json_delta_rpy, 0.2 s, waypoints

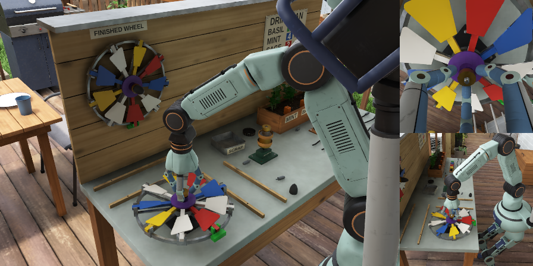R 443 89 955, 0 0 -100, -100 4 0, 37, tips 0 -27 147, 23 13 147, -23 14 147. Base. Camera -53 729 1607, 49 -72 -49, -82 -57 0

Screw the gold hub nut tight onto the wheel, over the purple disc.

{"arm": {"position": {"x": -0.1, "y": 0.0, "z": -0.1}, "rotation": {"roll": 0.0, "pitch": 0.0, "yaw": -0.4}, "grip": 0.19, "thumb": {"thumb_x": 0.0, "thumb_y": 5.0, "thumb_z": 0.0}, "index": {"index_x": -4.2, "index_y": -2.5, "index_z": 0.0}, "middle": {"middle_x": 4.2, "middle_y": -2.5, "middle_z": -0.1}}, "base": {"forward": 0.1, "left": -0.2, "turn_left": 0.0}}
